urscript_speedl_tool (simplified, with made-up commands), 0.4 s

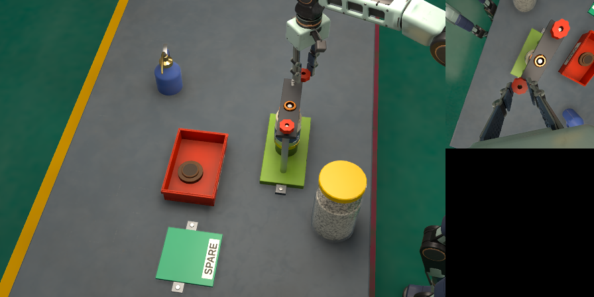R 176 1145 1097, 1 100 0, -85 1 -53, 34. Camera 1416, -3 80 59, 100 4 0

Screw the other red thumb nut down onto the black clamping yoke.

speedl(in_tool([0.001, 0.028, 0.008, -0.01, 0.01, -0.07]), a=5)
rq_move(208)
